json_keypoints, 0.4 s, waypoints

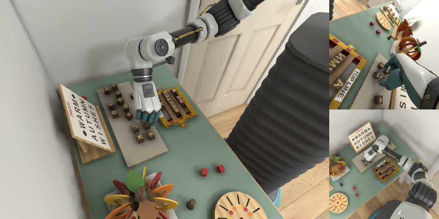R 434 -367 61, 16 -6 -99, 37 93 0, 15, tips 15 26 124, 15 68 126, 7 44 74, -10 40 66, -21 39 59. Base. Camera 707 -90 597, -50 -38 -78, -68 73 8
{"arm": {"points": [414.8, -359.1, 179.5, 427.3, -383.0, 61.3, 440.0, -350.7, 61.2], "thumb": [14.7, 26.3, 124.1], "index": [15.4, 67.9, 125.6], "middle": [6.6, 44.0, 73.8], "ring": [-10.0, 40.4, 66.0], "little": [-21.2, 39.1, 59.5]}, "base": [0.0, 0.0, 0.000]}

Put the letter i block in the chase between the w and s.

{"arm": {"points": [415.0, -360.1, 166.7, 428.3, -383.6, 48.4, 441.1, -350.8, 48.6], "thumb": [14.9, 26.4, 124.1], "index": [15.3, 67.1, 125.6], "middle": [6.5, 44.1, 74.0], "ring": [-10.0, 40.5, 65.8], "little": [-21.4, 39.5, 59.1]}, "base": [0.1, 0.1, 0.000]}
